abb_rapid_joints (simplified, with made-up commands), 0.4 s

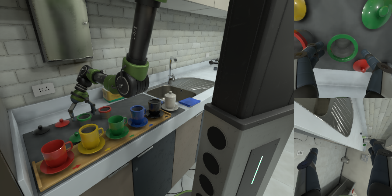R joints 34 -15 132 0 -98 0, 425 -456 253, 70 -48 -52, 43 -30 85, 126, tips 0 -75 146, 12 74 147, -12 74 147. L joints 25 10 83 -40 -90 -94, 460 475 76, 0 0 -100, -37 93 0, 94, tips 0 56 145, 12 -55 147, -12 -55 147. Torso joints 799. Base. Camera -343 418 482, 85 -35 -39, -39 -92 -1
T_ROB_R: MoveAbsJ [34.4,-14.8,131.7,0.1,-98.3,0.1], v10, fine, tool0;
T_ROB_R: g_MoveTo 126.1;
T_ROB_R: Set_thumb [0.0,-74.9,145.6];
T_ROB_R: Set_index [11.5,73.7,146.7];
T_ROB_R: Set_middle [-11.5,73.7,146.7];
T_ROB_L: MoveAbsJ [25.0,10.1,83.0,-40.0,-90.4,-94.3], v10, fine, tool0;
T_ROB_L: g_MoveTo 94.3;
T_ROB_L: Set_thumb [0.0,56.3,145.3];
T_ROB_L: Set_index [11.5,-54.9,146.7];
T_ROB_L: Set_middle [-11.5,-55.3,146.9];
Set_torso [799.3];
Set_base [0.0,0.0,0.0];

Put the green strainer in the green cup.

T_ROB_R: Set_index [11.5,73.6,146.8];
T_ROB_R: Set_middle [-11.5,73.6,146.8];
T_ROB_L: MoveAbsJ [25.0,10.1,82.1,-40.0,-89.6,-93.6], v20, fine, tool0;
T_ROB_L: g_MoveTo 57.9;
T_ROB_L: Set_thumb [0.0,41.9,145.4];
T_ROB_L: Set_index [11.5,-39.4,146.8];
T_ROB_L: Set_middle [-11.5,-41.2,146.9];
Set_base [0.1,0.0,0.0];
